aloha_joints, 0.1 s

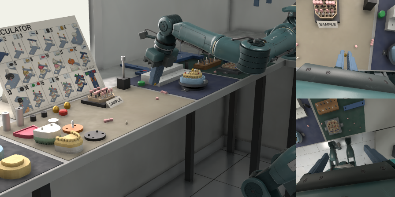R joints 143 38 -103 109 -44 97 -111, 325 -135 291, 0 0 -100, 0 -100 0, 110. L joints 124 97 -113 104 -91 81 -1, 404 509 89, 34 -5 -94, -14 -99 0, 10. Torso joints 272. Base. Camera -544 1789 553, 57 -76 -31, -80 -61 0
[2.165, 1.689, -1.980, 1.812, -1.587, 1.414, -0.009, 0.09, 2.497, 0.671, -1.790, 1.906, -0.776, 1.700, -1.934, 1.00, 0.272, 0.000, 0.000, 0.000]

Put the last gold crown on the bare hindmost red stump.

[2.126, 1.634, -1.962, 1.959, -1.620, 1.400, 0.260, 0.08, 2.497, 0.672, -1.790, 1.906, -0.777, 1.700, -1.934, 1.00, 0.272, 0.000, 0.000, 0.000]
